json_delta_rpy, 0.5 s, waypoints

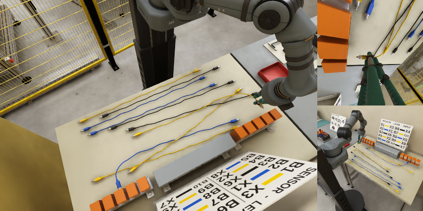R 568 225 938, -26 19 -95, -53 -84 -3, 19. Base. Camera 730 -346 1683, -42 17 -89, 44 90 -4

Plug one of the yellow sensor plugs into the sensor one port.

{"arm": {"position": {"x": 23.0, "y": -0.8, "z": -2.3}, "rotation": {"roll": 0.4, "pitch": -0.3, "yaw": 0.0}, "grip": 0.08}}
